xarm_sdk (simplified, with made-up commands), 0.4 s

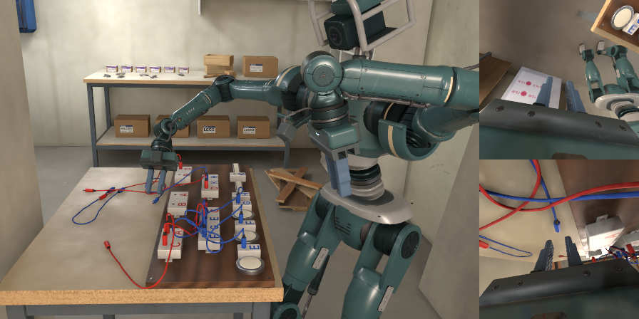R 486 -356 904, 42 49 -76, -76 64 -1, 24. L 413 332 1142, -24 11 -97, -39 -92 -1, 26. Base. Camera 976 848 1432, -53 -79 -31, -84 55 3
right.set_servo_cartesian([486.3, -355.8, 903.8, -179.6, 40.3, -129.9])
right.set_gripper_position(186)
left.set_servo_cartesian([412.6, 332.5, 1141.9, -179.6, 15.1, -23.0])
left.set_gripper_position(202)
base.move(0.0, 0.0, 0.0)

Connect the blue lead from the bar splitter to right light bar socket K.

right.set_servo_cartesian([480.1, -363.5, 911.2, -179.8, 41.5, -130.0])
left.set_servo_cartesian([412.5, 332.4, 1142.0, -179.6, 15.1, -23.0])
